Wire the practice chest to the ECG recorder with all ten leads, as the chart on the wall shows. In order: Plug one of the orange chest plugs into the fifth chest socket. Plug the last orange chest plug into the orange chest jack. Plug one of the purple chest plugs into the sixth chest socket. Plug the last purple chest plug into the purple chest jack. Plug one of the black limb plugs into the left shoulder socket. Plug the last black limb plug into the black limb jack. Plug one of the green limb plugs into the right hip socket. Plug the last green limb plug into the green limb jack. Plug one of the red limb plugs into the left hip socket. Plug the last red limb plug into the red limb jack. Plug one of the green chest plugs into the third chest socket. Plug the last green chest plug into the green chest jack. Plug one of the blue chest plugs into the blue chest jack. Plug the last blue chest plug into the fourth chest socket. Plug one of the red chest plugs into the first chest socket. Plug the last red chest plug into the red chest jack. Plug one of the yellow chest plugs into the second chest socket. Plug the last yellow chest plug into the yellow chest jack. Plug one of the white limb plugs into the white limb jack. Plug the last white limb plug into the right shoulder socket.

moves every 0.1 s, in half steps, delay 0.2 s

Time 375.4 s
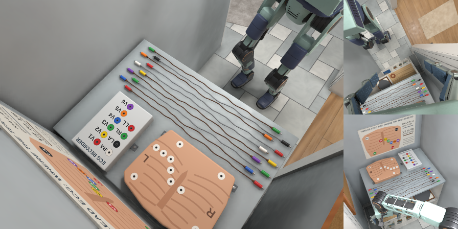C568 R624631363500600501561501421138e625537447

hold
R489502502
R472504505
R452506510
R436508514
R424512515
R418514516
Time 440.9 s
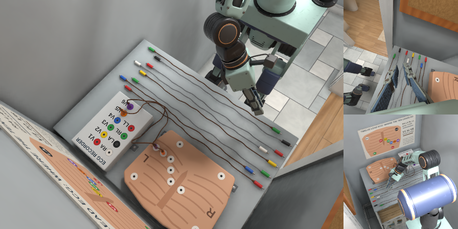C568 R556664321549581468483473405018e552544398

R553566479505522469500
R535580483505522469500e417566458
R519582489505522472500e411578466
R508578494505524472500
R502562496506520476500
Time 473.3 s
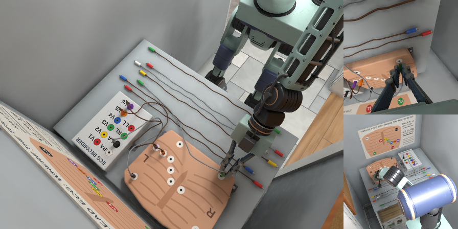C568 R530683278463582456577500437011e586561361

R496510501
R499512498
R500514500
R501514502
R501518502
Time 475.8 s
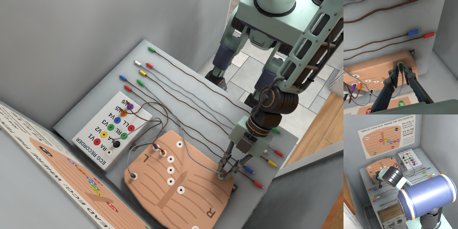C568 R529686279464582456577500437018e586563359

R524438535507494502500
R522434539514490501500
R514438544521488500500
R493444553527484501500
R475456560533480501500
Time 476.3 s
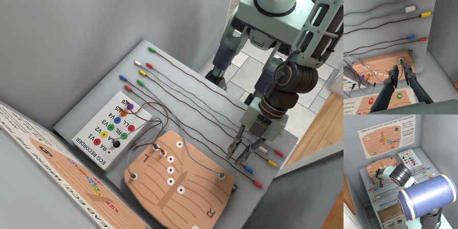C568 R535671288466585460581505441018e587552372

R458470565533478501500
R448486560533478501500
R441496558533480501500
R439500555533480501500
R437500556533480501500
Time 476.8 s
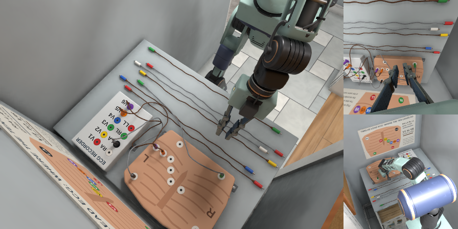C568 R526662304470593479590520461018e575545384

R438500553533480501500
R439502555531480502500
R440502553531480502500
R439502555531480502500
R439502552531480502500
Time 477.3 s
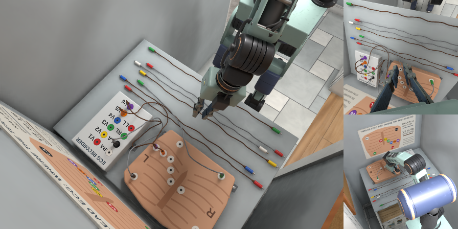C568 R509662319471596502595529486018e566547383

R440502553531478502500
R442502552531480502500
R440502553532480504500
R440504553532480504500
R440504553531480502500
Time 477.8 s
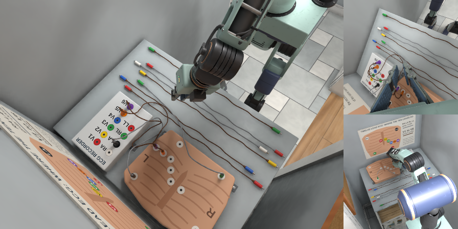C568 R493662334468592524594530514018e559551379

R442506555533480501500
R442510552531478502500
R446524548531478502500
R453538543531480502500
R460554534531480502500
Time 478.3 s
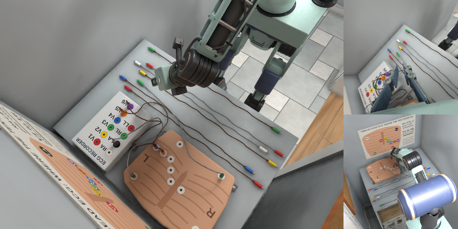C568 R477664348460581543589523540018e553556373

R470568526531478502500
R480572517529478504500
R488572510529478504500
R493560504527482504500
R497546503521486500500
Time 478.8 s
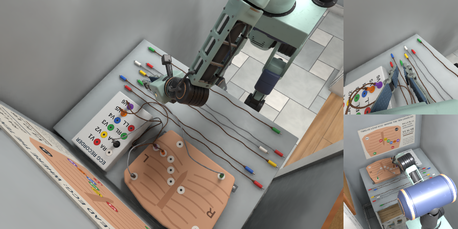C568 R469679356451567555580510560018e548570361

R498528501513490500500
hold
hold
hold
hold
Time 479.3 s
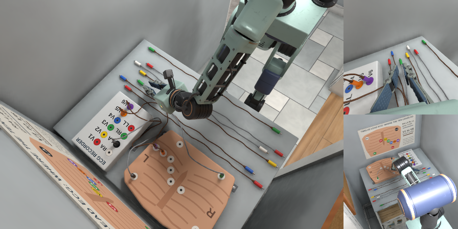C568 R467689357443557559572500569018e548581353

R489510515500498500500
R475518529500496500500
R467524536500494500500
R469526534500494500500
R475526526498494501500
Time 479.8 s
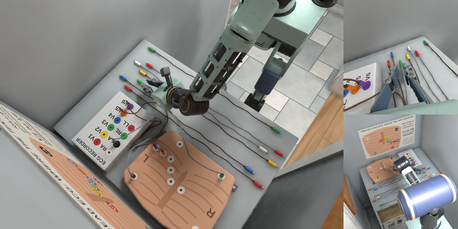C568 R464692361442557558571500571018e547582353

R481526518498494501500
R489520512500496500500
R495516504
hold
hold
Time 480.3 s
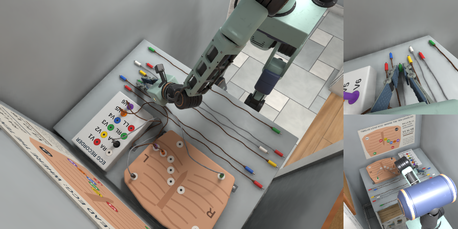C568 R459698366440557555568500574018e544585353

R499504498500500500482
hold
hold
R500504497497498500500
hold
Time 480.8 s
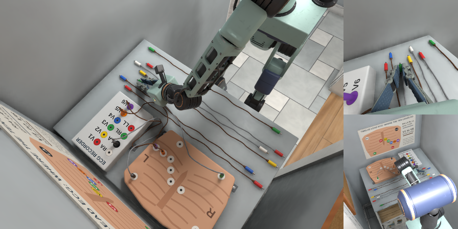C568 R459699366440557556568499574012e544587352

hold
R500500497
R499488493
R498472488496502498500
R498454488489508499500
